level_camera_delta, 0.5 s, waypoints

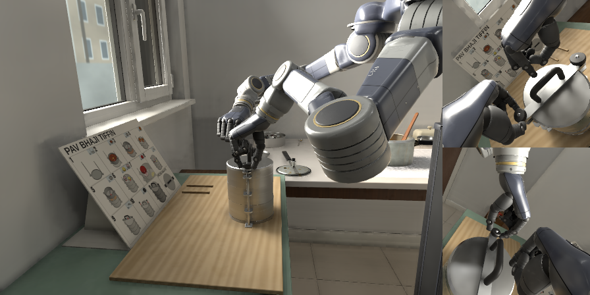R 31 228 841, -14 94 -30, -40 -33 -86, 0, tips 21 44 81, 17 48 124, 6 43 74, -10 40 66, -22 39 60. L 55 240 752, -1 100 0, 93 1 -37, 11, tips 15 -29 124, 15 -65 125, 6 -45 65, -10 -42 58, -22 -41 53. Base. Camera 429, -1 25 97, 100 5 0

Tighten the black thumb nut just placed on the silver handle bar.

R500500500i500500500m500500500r500500500l500500500 L500500500500500500502t500500499i501500500m500500505r500501505l501501503 B500500500
